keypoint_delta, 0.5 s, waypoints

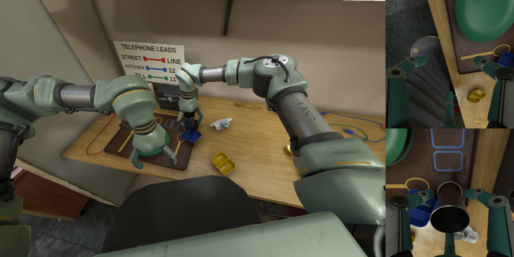R -19 474 470, 1 100 0, 69 0 73, 68, tips 0 -43 145, 36 21 145, -36 21 145. L -122 397 221, 0 100 0, -8 0 100, 104, tips 0 60 146, 51 -30 146, -52 -30 147. Base. Head -9 49. Camera 1327, 0 75 66, 100 0 0

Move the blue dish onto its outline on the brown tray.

R557427474516499516483499485t500513487i490494488m510494488 L530524577567500482480495491t500500500i500500500m499500500 B500500500 E499500
